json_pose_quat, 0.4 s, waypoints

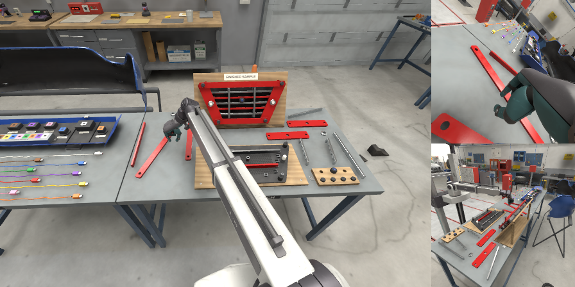R 759 356 71, 0 -1 -100, -1 100 -1, 7, tips 15 29 122, 15 66 123, 7 36 87, -9 32 78, -18 32 70. Base. Head -3 47. Camera 34 168 803, 68 -4 -73, -5 -100 0
{"arm": {"position": [0.759, 0.356, 0.071], "rotation": [0.002, -0.003, 1.000, -0.006], "gripper": 0.007, "thumb": [0.015, 0.029, 0.122], "index": [0.015, 0.066, 0.123], "middle": [0.007, 0.036, 0.087], "ring": [-0.009, 0.032, 0.078], "little": [-0.018, 0.032, 0.070]}, "base": [0.000, 0.000, 0.000], "head": [-0.053, 0.818]}

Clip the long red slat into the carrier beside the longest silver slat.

{"arm": {"position": [0.759, 0.356, 0.070], "gripper": 0.006, "ring": [-0.009, 0.032, 0.077], "little": [-0.018, 0.032, 0.071]}, "base": [0.037, 0.110, -0.002]}
